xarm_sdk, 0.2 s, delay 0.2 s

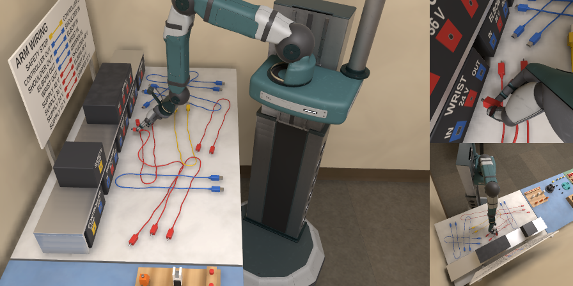R 191 -517 845, 69 -43 -58, -72 -43 -54, 4, tips 19 33 124, 16 59 125, 7 45 62. Base. Camera 1094 289 1814, -66 -35 -66, -48 88 1
arm.set_servo_cartesian([191.0, -516.7, 844.9, -137.2, -37.3, -88.7])
arm.set_gripper_position(33)
arm.move_thumb(18.9, 33.0, 124.1)
arm.move_index(15.9, 58.5, 125.0)
arm.move_middle(6.6, 44.9, 61.9)
base.move(0.0, 0.0, 0.0)

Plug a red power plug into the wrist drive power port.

arm.set_servo_cartesian([199.7, -531.7, 837.1, -143.0, -40.9, -78.5])
arm.set_gripper_position(0)
arm.move_thumb(19.1, 46.7, 119.9)
arm.move_index(18.2, 45.2, 120.0)
arm.move_middle(6.6, 44.9, 61.8)
